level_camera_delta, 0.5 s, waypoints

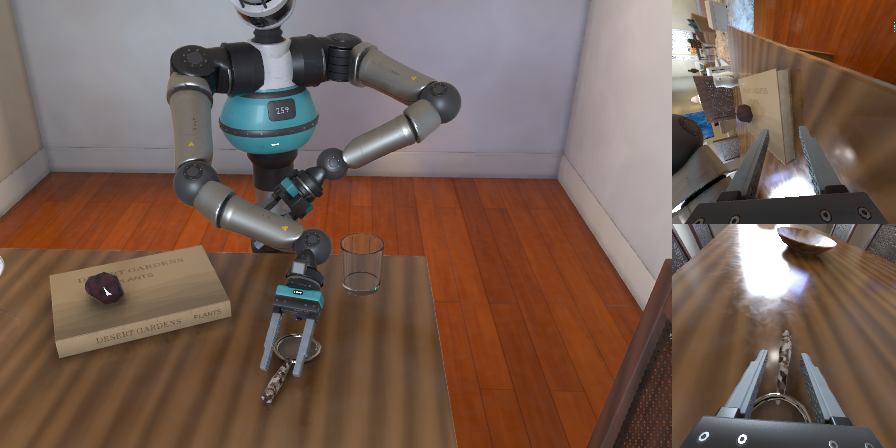R -93 728 863, -22 56 -80, -97 -2 26, 47. L -178 664 1206, -75 58 -33, 53 82 24, 43. Camera 1611, 0 47 88, 100 0 0

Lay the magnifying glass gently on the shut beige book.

R500517500500500500500 L500500500
